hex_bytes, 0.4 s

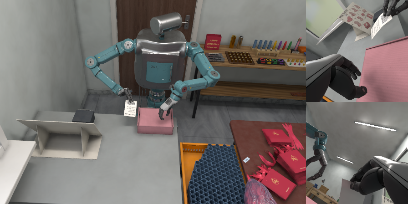R -91 1099 1312, 49 25 -83, 4 -96 -27, 0, tips 15 40 124, 22 50 126, 4 53 125. L 131 1129 1208, 0 100 0, 76 0 65, 31, tips 15 -24 125, 21 -70 126, 4 -70 126. Base. Camera 2041, 3 64 77, 100 -5 0

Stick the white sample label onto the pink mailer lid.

BBB858AEE7CB82C856FFF800800800800800800800800800800800800800800800ACD800800800800800800800800800800800800
